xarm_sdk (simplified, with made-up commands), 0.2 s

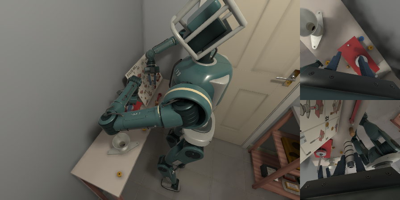R 332 -193 205, -30 49 -82, -86 -52 0, 26. L 413 58 160, 25 19 -95, 62 -78 0, 53. Base. Camera 44 593 839, 26 -67 -69, -93 -37 0
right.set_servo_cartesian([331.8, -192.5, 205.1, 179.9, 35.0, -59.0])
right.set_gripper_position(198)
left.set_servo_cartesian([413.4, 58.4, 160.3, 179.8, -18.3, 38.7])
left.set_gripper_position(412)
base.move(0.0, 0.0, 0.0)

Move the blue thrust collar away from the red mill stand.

right.set_servo_cartesian([331.7, -192.5, 205.9, 179.8, 35.0, -59.1])
right.set_gripper_position(137)
left.set_servo_cartesian([420.7, 60.9, 158.8, 179.9, -16.6, 47.8])
base.move(0.1, 0.0, 0.0)
